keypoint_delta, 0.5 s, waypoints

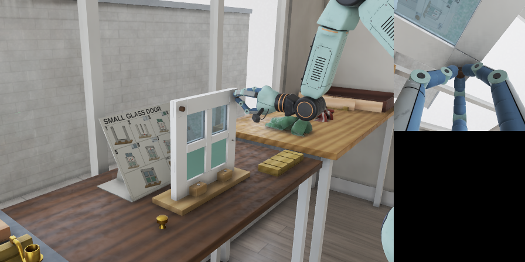R 146 219 1180, -77 0 63, 0 -100 0, 7, tips 0 -10 145, 11 6 146, -9 6 146. Base. Camera 525, 0 28 96, 100 -1 0

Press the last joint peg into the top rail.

R490500508501525500500478501t500527481i466480469m533481470 B501500500
